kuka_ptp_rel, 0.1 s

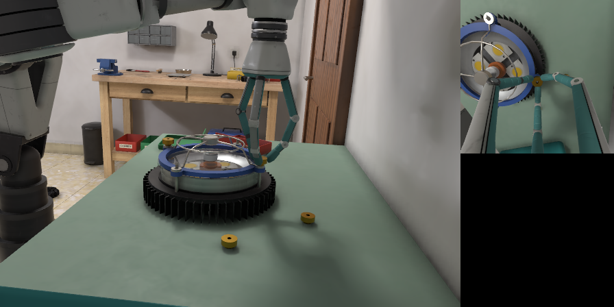R joints 105 48 -83 99 96 -102 99, 634 -257 100, 0 0 -100, 68 -74 0, 19, tips 0 -16 198, 15 6 199, -13 9 199. Torso joints 252. Base. Camera 612 -910 294, -5 96 -28, 100 7 4

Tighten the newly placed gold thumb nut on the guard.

PTP_REL {A1 0.01, A2 0.09, A3 -0.02, A4 0.23, A5 -0.19, A6 0.10, A7 10.43}
GRIP(3.9)
SET_thumb({thumb_x 0.0, thumb_y 1.8, thumb_z -0.9})
SET_index({index_x -1.7, index_y -0.5, index_z -1.0})
SET_middle({middle_x 1.3, middle_y -1.5, middle_z -1.0})
